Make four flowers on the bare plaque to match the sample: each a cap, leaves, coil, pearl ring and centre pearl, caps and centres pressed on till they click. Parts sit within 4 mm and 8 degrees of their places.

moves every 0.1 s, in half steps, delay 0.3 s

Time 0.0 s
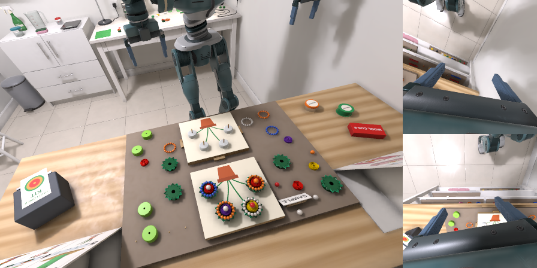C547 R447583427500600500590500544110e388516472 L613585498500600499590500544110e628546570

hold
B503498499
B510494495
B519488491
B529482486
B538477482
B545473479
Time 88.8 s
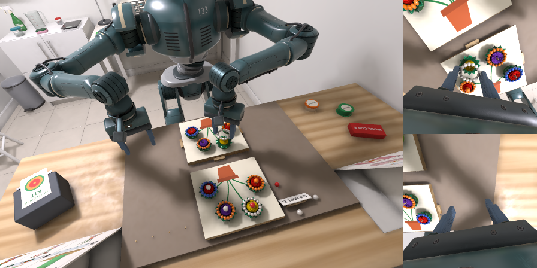C547 R445613344501600499408500461070e381570381 L510621359499600500411500545048e573567402

L500520500
L500510500500500500510
L500504500500500500509
hold
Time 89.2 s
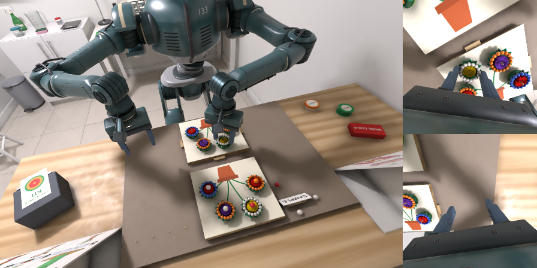C547 R445613344501600499408500461070e381570381 L510627359499600500411500545048e573570402

hold
L500496500
L503472497498498501500
L509450490496496502469
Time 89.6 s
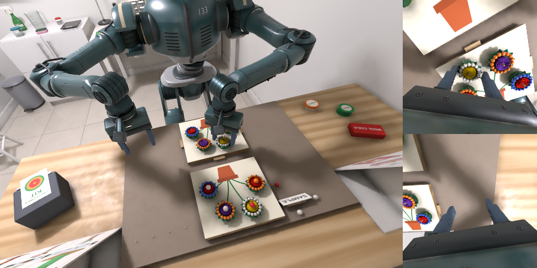C547 R445613344501600499408500461070e381570381 L510628359499600500411500545057e573571402

L529454462489486505500
L550470433483476507500
L563484417480474508500
L566494414479474507500
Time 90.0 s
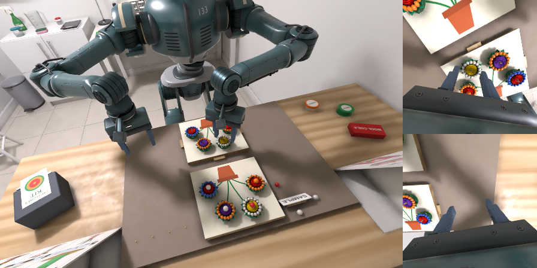C547 R445613344501600499408500461070e381570381 L511621357498600497410500543044e573569402

L567504416478472505500
L567508416476472504500
L564510415476472504500
L564512415477474503500
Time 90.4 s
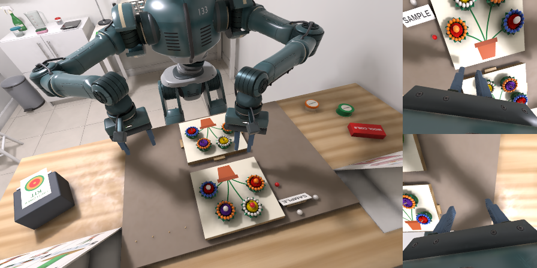C547 R446613344501600499408500461070e381570381 L525619339495598482403499524026e578567405

L564516415477474501500
L564518415476472499500
L562520415477472497500
L559522419477474497500
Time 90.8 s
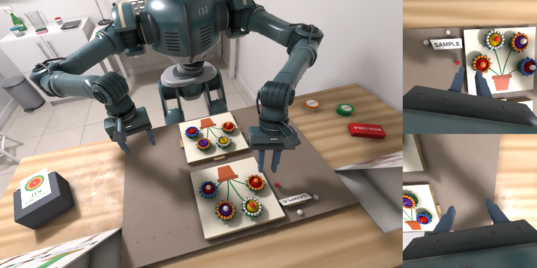C547 R445613344501600499408500461070e381570381 L539621320498594465400499503026e579569405

L551522431481478497500
L539518447486482497500
L520510470490490498500
hold
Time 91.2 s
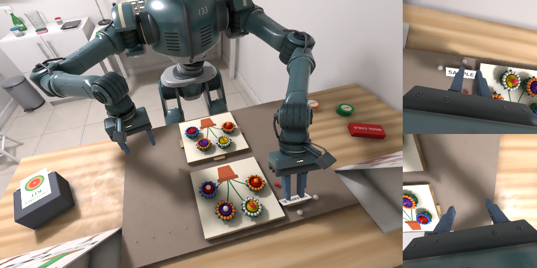C547 R445613344501600499408500461070e381570381 L553625302507587451401499483026e572573402

hold
hold
L499520498
L499538498
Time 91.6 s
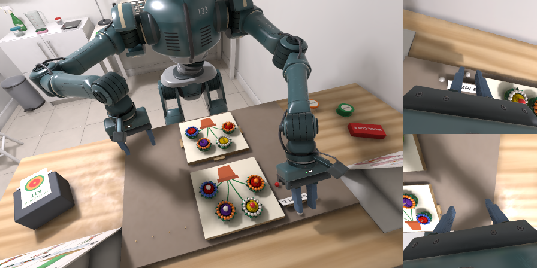C547 R445613344501600499408500461070e381570381 L557627297512584447403499477026e566574400

L497540499
L498532501
L500520500
L500512500
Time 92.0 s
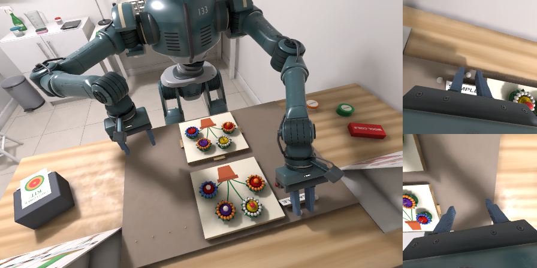C547 R446613344501600499408500461070e381570381 L557632297512584447403499477026e565576400

hold
hold
L500500500500500500474
hold
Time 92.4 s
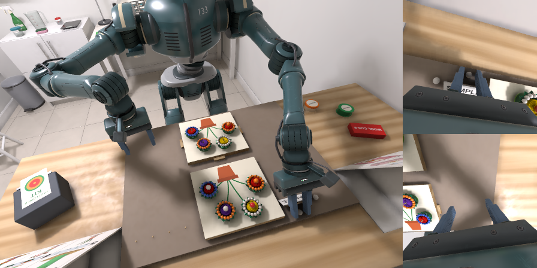C547 R445613344501600499408500461070e381570381 L556636297512584447403499477026e564578399

hold
hold
hold
hold
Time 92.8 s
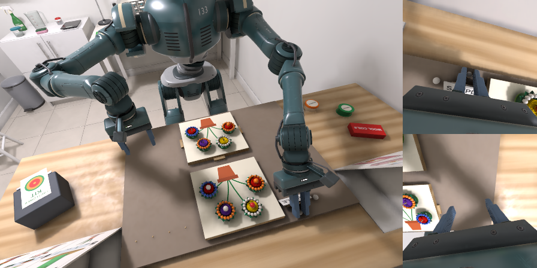C547 R445613344501600499408500461070e381570381 L556636297512584447403499477013e564579399

L500496500
L499474503500502500500
L492452508500504500500
L473442524500510500500
L451444544500516500500
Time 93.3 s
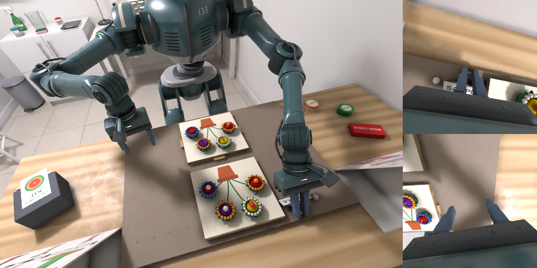C547 R445613344501600499408500461070e381570381 L556636297511584447403499477013e564578399

L441452557500520500500
L436460564501520502500e546476522
L432466565503520501500
L432470565502520499500
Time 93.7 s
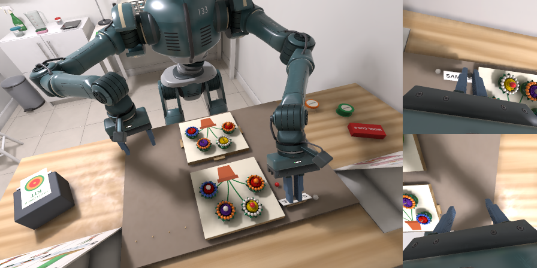C547 R446613344501600499408500461070e381570381 L549623304507583445401499486013e573573403

L430476566500520500500
L429478564501522502500
L430480566503522501500
L428484567502520499500
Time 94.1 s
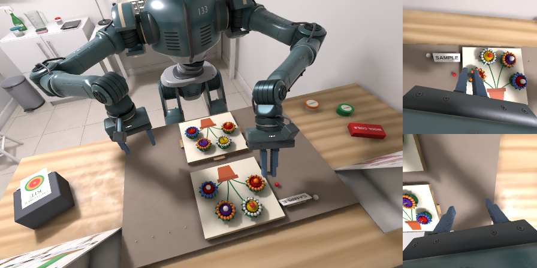C547 R445613344501600499408500461070e381570381 L535616318499583445400499501013e582569407

L428488567500520500500
L428492567500520500500e499490498
L428496567501520502500
L428502567501520502500
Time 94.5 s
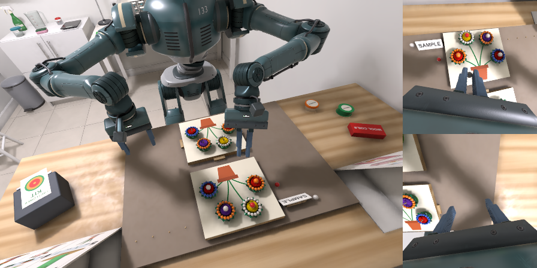C547 R445613344501600499408500461070e381570381 L519612333491584446401500516013e584568409

L430512566502520499500
L434518565502520499500
L442522553500516500500
L458524539500512500500
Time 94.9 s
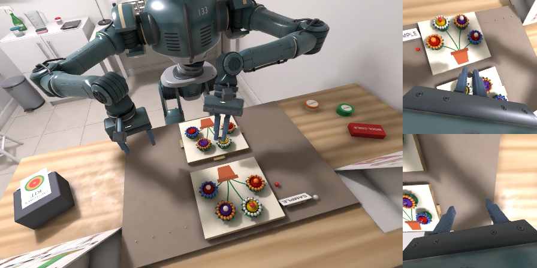C547 R445613344501600499408500461070e381570381 L506611346483583447404499529013e583567408

L479516522500508500500
hold
L500500500
L499500498
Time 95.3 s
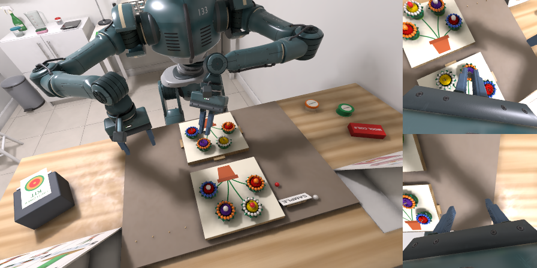C547 R445613344501600499408500461070e381570381 L493616358477584450409499541013e579570406

L498502496
L496508491
L493516483
L495522487
L498526496501498502500
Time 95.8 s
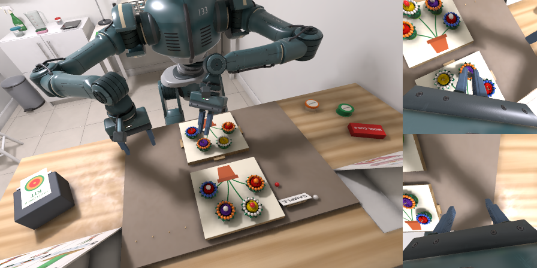C547 R445613344501600499408500461070e381570381 L493616358477584450409500542013e579570406

L500524500
L502522499500500500500
L500516500
L500508500500500500510
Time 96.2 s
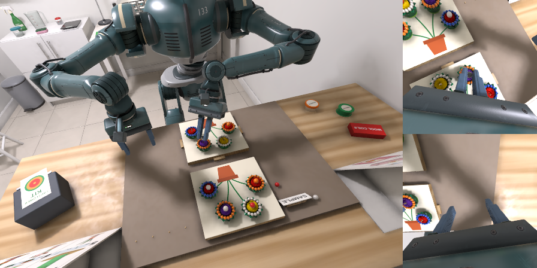C547 R445613344501600499408500461070e381570381 L492621356476584451409499542013e577573405

L500504500
hold
hold
L500498500502500499500e497492497
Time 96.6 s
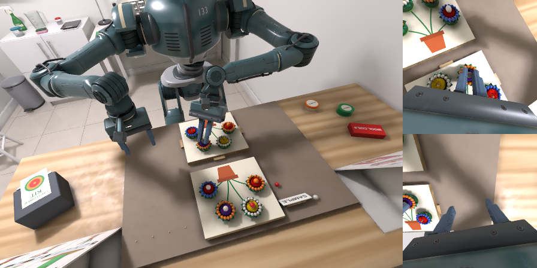C547 R446613344501600499408500461070e381570381 L492624356476584451409499542013e577575405

L500490500511500495500e489476489
L500484500521500489478
L502488506527500487500
L504494509528500488500
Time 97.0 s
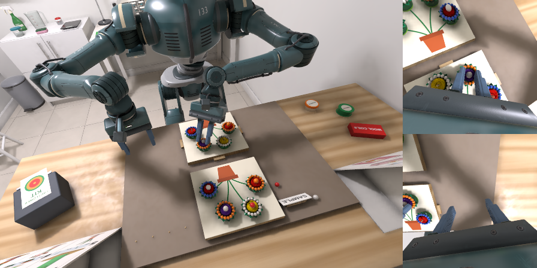C547 R446613344501600499408500461070e381570381 L492624356476584451409499542023e577575405

L503498507528500488500
L501500502527500487500
L500500500527500487500
L500500500528500488500
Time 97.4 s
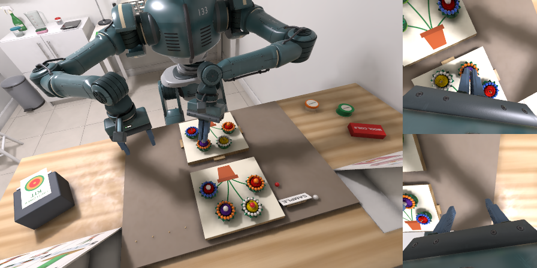C547 R445613344501600499408500461070e381570381 L492622357484593467409499541000e572569402

L500500500528500488500
L500500500525500487500
L500500500516500491500
L500500500
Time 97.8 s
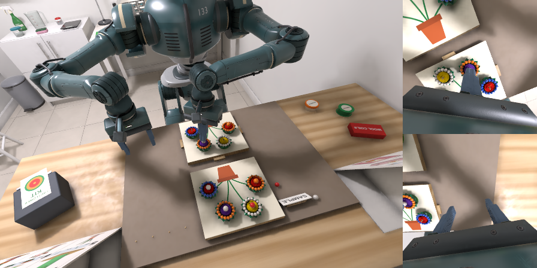C547 R445613344501600499408500461070e381570381 L492622357493599487409499541000e564567398

hold
hold
L500512500
L500522500
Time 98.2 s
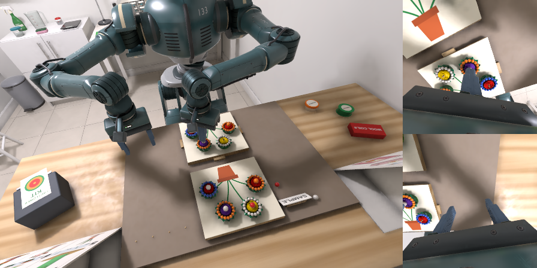C547 R445613344501600499408500461070e381570381 L492622357499600500409499542000e558566396

L500528500
L501536502
L503538501
L503534501
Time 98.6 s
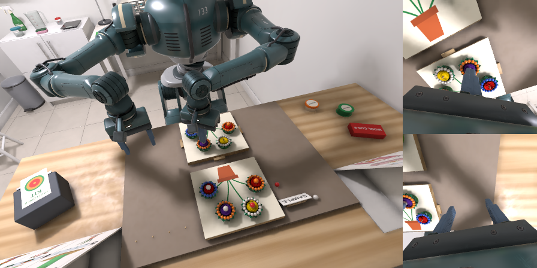C547 R445613344501600499408500461070e381570381 L492623357499600500409500541000e558567396

L503514501
L509490496502502499526
L533470480498510501500
L557458461495514504500
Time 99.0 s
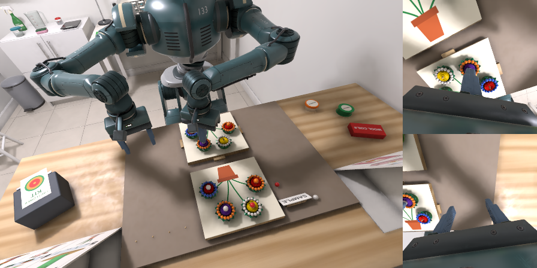C547 R445612344501600499408500461070e381570381 L492623357499600498409500541000e558567396

L572470450495516504500
L577484446495518504500
L578494443494518502500
L579500445494516502500
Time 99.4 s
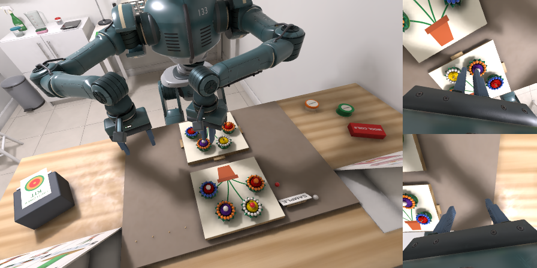C547 R445613344501600499408500461070e381570381 L499618353498600498412500547021e562564397

L579508445495516504500
L577512446495518504500
L577516446494518502500
L575522447494518502500
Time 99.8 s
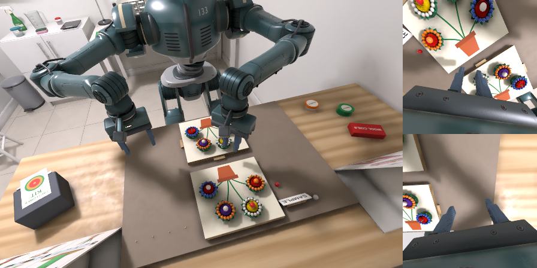C547 R445613344501600499408500461070e381570381 L516616341495600494419499558026e569564400

L573530448493518505500
L571534451495516504500
L557536459495514504500
L540532470496512502500
